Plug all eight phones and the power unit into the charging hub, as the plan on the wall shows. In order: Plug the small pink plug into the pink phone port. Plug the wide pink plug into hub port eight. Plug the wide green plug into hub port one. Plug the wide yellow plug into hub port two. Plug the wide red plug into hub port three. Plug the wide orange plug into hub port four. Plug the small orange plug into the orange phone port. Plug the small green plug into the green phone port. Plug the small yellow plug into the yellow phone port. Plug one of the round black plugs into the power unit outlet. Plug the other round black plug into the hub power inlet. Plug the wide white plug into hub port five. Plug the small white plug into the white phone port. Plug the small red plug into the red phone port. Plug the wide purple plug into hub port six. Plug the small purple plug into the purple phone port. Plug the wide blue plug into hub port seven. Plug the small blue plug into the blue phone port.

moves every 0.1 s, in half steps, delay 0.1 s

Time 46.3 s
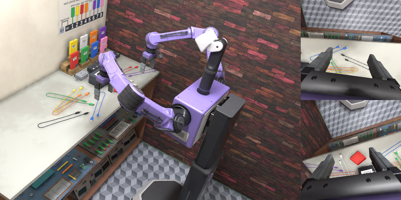C537 R537746655500600500441500419094e618669651 L479744568500600500441500419094e512683491

hold
R500494500 L500494500
R500484500e500484500 L500484500e500484500
R500466500e500466500 L500466500e500466500
R500446500e500450500 L500446500e500450500
R502432500e502440498 L502432500e504440500
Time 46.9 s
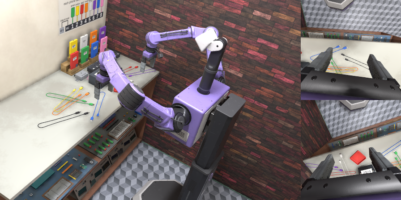C537 R537744656500600500441500419094e618667651 L479742568500600500441500419094e512682491

R502432500e502440498 L500432500e502438500
R500434500e502440498 L500434500e502438500
R500440500e500442500 L500440500e500440500
R500442500e500442500 L500442500e500442500
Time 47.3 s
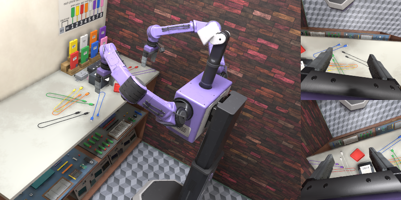C537 R537734655500600500441500419094e618658651 L479732568500600500441500419094e512672491

R500444500e500442500 L500444500e500442500
R500446500e500442500 L502446500e500444500
R500452500e498444502 L502454500e498446498
R500468500e496458502 L502468500e496460498
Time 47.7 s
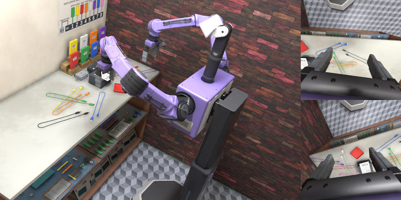C537 R537725656500600500441500419094e618649651 L479723568500600500441500419094e512663492

L500484500
hold
hold
hold
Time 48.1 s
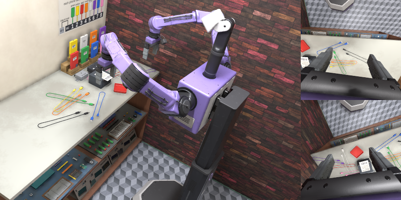C537 R537721655500600500441500419094e618643651 L479719568500600500441500419094e512658491

hold
hold
B504500505
B514500515
B528501530
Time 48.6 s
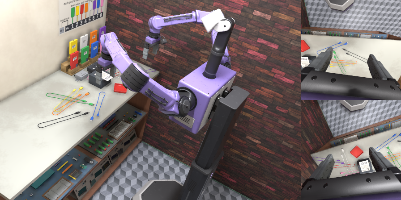C537 R537721655500600500442500419094e617643651 L479719568500600500442500419094e512658491

R490504501 L490504501 B541502544
B551502554
L488506499 B559503561
B565504568
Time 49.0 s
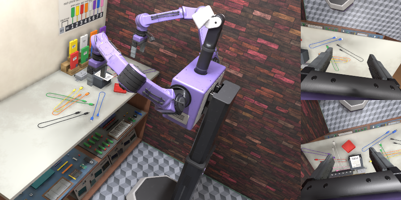C537 R513721654500600500451500413094e593643659 L465718561500600500451500413094e506658488

R500498496 B567504572
B565504568
B561504564
B554503557
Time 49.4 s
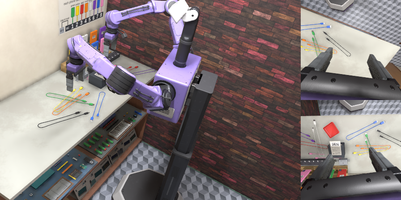C537 R470721645500600500470500405094e549643666 L443719544500600500469500405094e498658481

B544502546
B532502534
R510496501 B520501521
R510496503 L510494501
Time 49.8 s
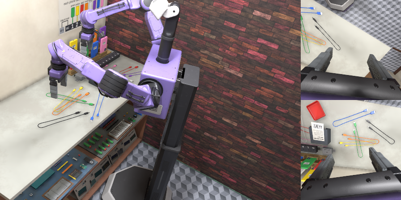C537 R442721633501600500484500401094e517643665 L429719529500600500483500401094e494658475

R511496505 L509494505
L507496505
hold
hold
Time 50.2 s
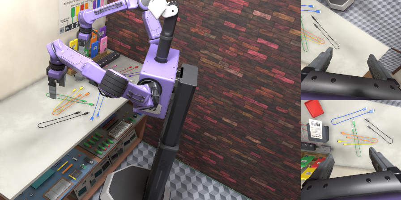C537 R441721633500600500485500401094e514643665 L429718529500600500484500401094e492658475

hold
hold
hold
hold
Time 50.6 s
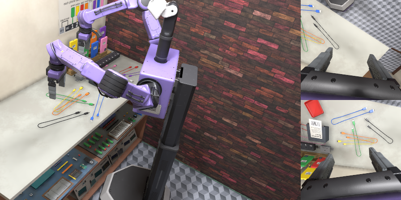C537 R440721632500600500485500401094e514643665 L428719528500600500484500401094e493658475

hold
hold
hold
R508510525500502500460 L500522478
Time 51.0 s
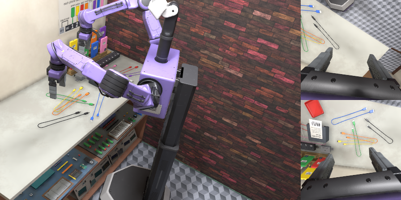C537 R441721632500600500485500401094e514643665 L428719529500600500485500401094e493658475

R517524557502502498460 L504546455
R527544598502506498460 L505580425
R532562628504508496481e529520570 L505602407e522570432
R536576645504508496500e532528579 L506616393e525586425
